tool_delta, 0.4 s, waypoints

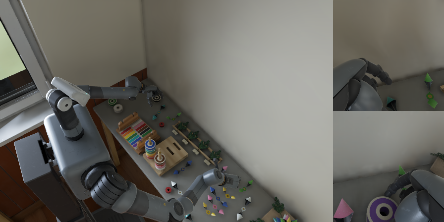R 337 1457 674, 7 93 35, 98 0 -18, 42, tips 17 6 124, 27 86 125, 6 43 74, -13 40 67. L -74 1342 1152, 26 94 -23, -66 0 -75, 48, tips 17 -2 124, 28 -90 125, 6 -44 75, -13 -40 66. Camera 1479, 0 78 62, 100 1 0

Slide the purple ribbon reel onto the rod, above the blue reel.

R498500505500500500492t500504500i500493500m500500500r500500500 L500500500t501501500i500499500m500500499r500500500
